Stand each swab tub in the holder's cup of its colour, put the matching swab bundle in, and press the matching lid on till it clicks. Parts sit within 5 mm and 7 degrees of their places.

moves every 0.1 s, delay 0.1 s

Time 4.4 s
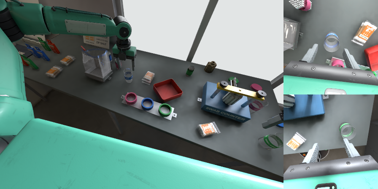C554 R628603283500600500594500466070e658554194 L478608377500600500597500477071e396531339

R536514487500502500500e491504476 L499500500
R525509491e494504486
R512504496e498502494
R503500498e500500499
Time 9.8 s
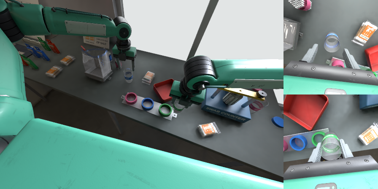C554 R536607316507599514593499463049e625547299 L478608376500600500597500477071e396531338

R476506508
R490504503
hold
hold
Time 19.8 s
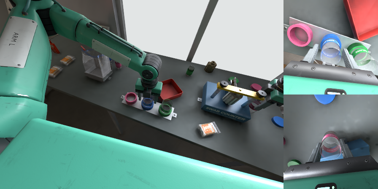C554 R644622323500600500448500414049e661555232 L508619329500600500597500477068e423529347

R498462499 L500472501500499500500
R498451499 L501470504500498500500
R499445499e499486503 L504478511500496500500
R498444499 L508490517500493500500
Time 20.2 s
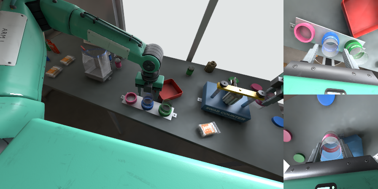C554 R644606323500600500448500414049e661551231 L508608331500600500598500479068e421524346

R497445499 L510498522500491500500
R493447498 L511500526500489500500e510501502
R480454494 L512500532501486500500e512500502
R466464489 L514499536501483500500
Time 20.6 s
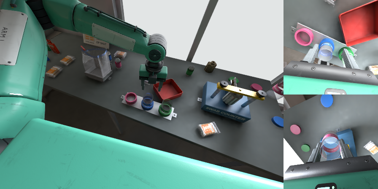C554 R643583323500600500448500415049e660546233 L513607341500600500600500493068e425524346

R455477487 L513500538503482500500
R448487487 L511500539505482500500
R445493488e497492514 L507500538507482501500
R445495489499500499500e496490519 L505500535507483501497
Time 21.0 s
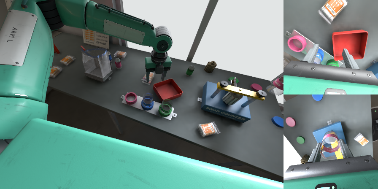C554 R624575318501600500448500415049e660543236 L519607357499600504598500520068e431525347

R444496490499500499500e495490523 L503500533507483501500
R443499491499500499500e494491527 L501500532506483502500
R444501494499500499500e491490533 L498500531506483503500
R444502495499500499500e488490538 L496499530506482503500
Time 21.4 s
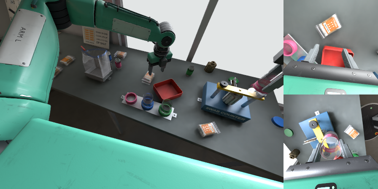C554 R601574314503600499448501415049e657539246 L520607372494599512590501544065e437525347

R444504497499500499500e485488541 L493499528506482503500
R444505498499500499500 L491499527505483503500
R444506500499500499500 L489499525505483503500e512500500
R444508501499500499500 L486500523505483504497e511500500
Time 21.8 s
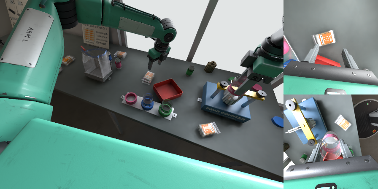C554 R578576312505600497448500415049e650534265 L517607384486598516576500566065e441525347

R444510503499500499500 L485499521505483504500e510501500
R445510505499500499500 L483499520504483505500e509503500
R446510506499500499500 L480499519504483505500e508502500
R446510508499500499500 L478499518503483505500e505504501
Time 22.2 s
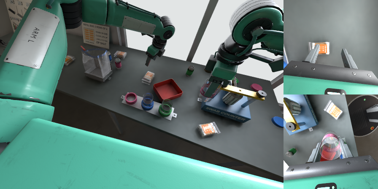C554 R555581314508600495448500415049e635530285 L511607393475595517556500583062e445524347

R446511509 L476499515502482503500e500506502
R447510511500500499500 L474500514501482501500e495507502
R448510512499500499500 L472500512501482500500
R448510514499500498500 L471499511500483500500
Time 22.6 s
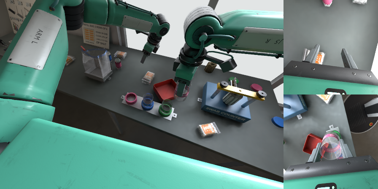C554 R533585318510599494448500415049e615529302 L501608400468594511533500594062e442526347

R449511515 L470499509500483500500
R449511516500500499500 L469500508500483500500
R450511518500500499500 L466499507500483501500e485503500
R451512519499500499500 L464499506501483500500e484501500
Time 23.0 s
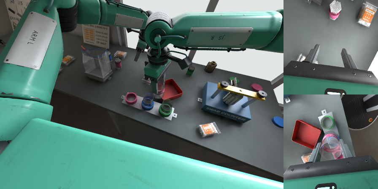C554 R511590325512599492448500415049e593531314 L488608404466594502508501600062e436527348

R453515520 L461499504501482500500e479502499
R456519520500500499500 L459500502500482500500e477504499
R463525518500500499500 L458499501500483501500e477504498
R472530514500500499500 L460499500500484501500e475508498
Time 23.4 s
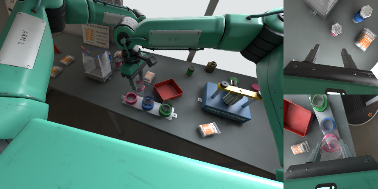C554 R491598333514599491448500415049e573536320 L471608406467594494482500598062e425528346

R484529509 L468499499500487500500e476513499
R493522506 L477499499500491500500e482511499
R498513502 L489499498
L498498498
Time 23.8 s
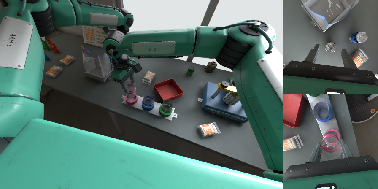C554 R484609337515598490448500415049e567542321 L459608406468594488465500594062e417530345

hold
L500498499
hold
hold
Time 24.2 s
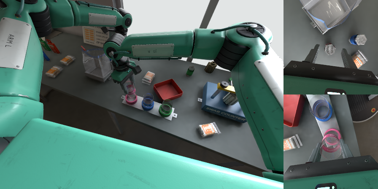C554 R484610337515598491448500415049e567542321 L458608406468594488466500594062e416530345

R502499498
L502498499
hold
R501499499
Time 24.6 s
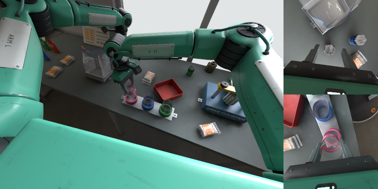C554 R485610337515598491448500415049e567542321 L458608406468594488466500594062e417530346

hold
hold
R500503497
R500507495500499500500
R500509495
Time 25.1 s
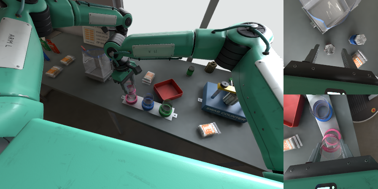C554 R485611336515598491448500415049e567543321 L458608406468594488466500594062e417530346

R500509498500500500500
R500508499
R499506500 L501500498
R498503500 L502506498500499500500
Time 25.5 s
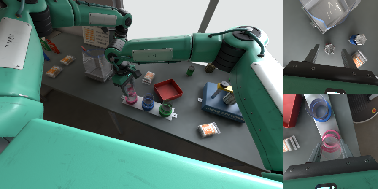C554 R484615336515598491448500414049e566545321 L458608406468594488466500594062e417530345

R497502501 L503514499
R498502501501500501500 L502519499
R499503501501500502500 L501519499501500500486
R501505498503500505500 L501512499
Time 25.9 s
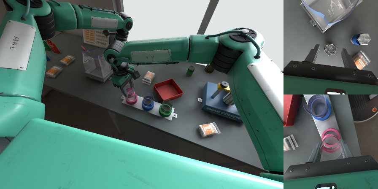C554 R483616337514599491448500415049e566546321 L459615406468594488465500594062e418535347

R503508497505500508500 L501505498500500500483
R506510496506500509500
R506510496506500509500
R504506497
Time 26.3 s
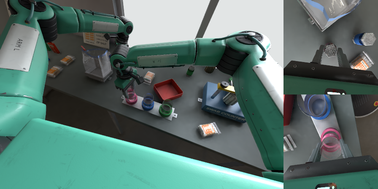C554 R484620336503600498448500414049e574548321 L459617406468594488465500594038e418535347

R502503499501500502519
hold
hold
hold
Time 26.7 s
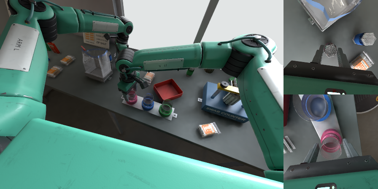C554 R485622336500600500448500414068e576549321 L459617406468594488465500594037e418535347

L501498499
L501489499
R500497498 L501478499e502490498
R500489498 L500462499e501482496
R502479499 L501451498e501479495
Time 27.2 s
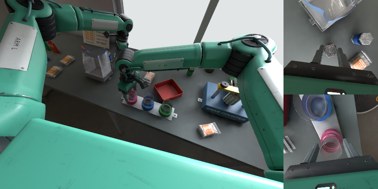C554 R485621335500600500448500414068e576548321 L459611406468594488465500594037e417531346

R507469502500499500500 L501445498e501478494
R514465505500498500500 L501445498e503478494
R525473512500496500500 L502444497500501500500
R535485517500494500500 L503445494500502500500
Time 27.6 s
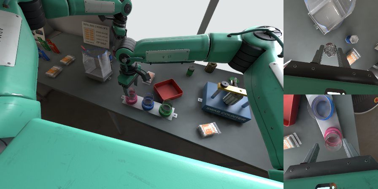C554 R489608338500600500450500413068e582541319 L459589406468594488465500594037e417520342

R543494521500493500500 L505449486500504501500
R547497523500492500497 L508455477500507501500e497477489
R548499524500492500500 L513470465500511500500e492479488
R548500524500492499500 L516487455500513500500e487485488
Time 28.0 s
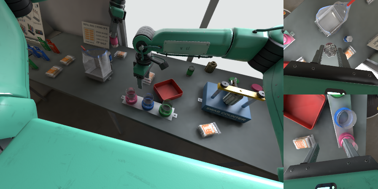C554 R506606347500600500460500409065e596542315 L462569399467594491473500596037e413510337

R548501524500492499500 L517502450499515500500e486492491
R547502524500492500500 L517510450499515500500
R547502525500492500500 L518516450499515500500
R548502525500492500500 L519518451500515500500
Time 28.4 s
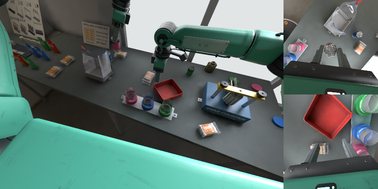C554 R526607359500600499471499404065e608544310 L469570379466594498494500600037e407508333

R548501524501492500500 L518520451500515500500e499500500
R547501523501493500500 L518520451499515499500e503500501
R547501523500493500500 L518520451499515499500e508501503
R547502524500492500500 L517521452499514500500e510501505
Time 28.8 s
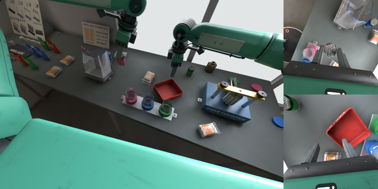C554 R546608370500600500482500402065e616546306 L476579359466594506517499599037e407507333

R547502524500492500500 L517521454499514500500e514501506
R547502524500492499500 L516521457499513500500
R545501523501492499500 L512518466499510500500
R542500522501493500500 L507514477500507499500
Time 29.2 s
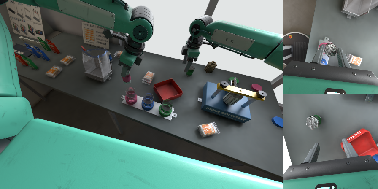C554 R566609381500600499494499400065e619547303 L483588341467594513536500593037e413507336

R533500517500494500500 L504507488
R523500512500496500500 L501502496
R511500506 L500500499499500500500
hold
